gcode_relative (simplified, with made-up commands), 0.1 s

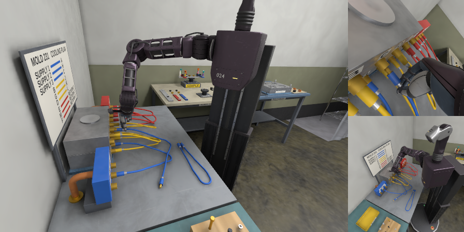R 340 -416 121, 4 10 -99, -48 -87 -10, 6, tips 13 25 106, 20 45 106, 7 42 107, -9 36 47, -18 35 43. Base. Camera 821 199 572, -75 -49 -44, -57 82 7

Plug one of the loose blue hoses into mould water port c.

G91 G1 X1.3 Y-0.9 Z-0.5 A0.0 B0.0 C0.0 S0.0
